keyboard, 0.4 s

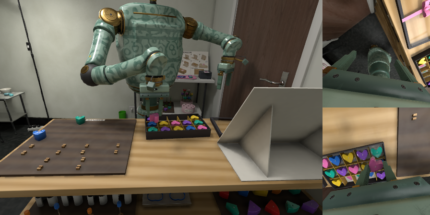R -23 273 627, 0 100 0, -99 0 -14, 38. L 351 218 906, -1 100 0, -66 0 -75, 110. Base. Camera 366, 1 37 93, 100 -2 0

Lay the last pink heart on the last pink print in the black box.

R> d87 f5 w59 q25 x2
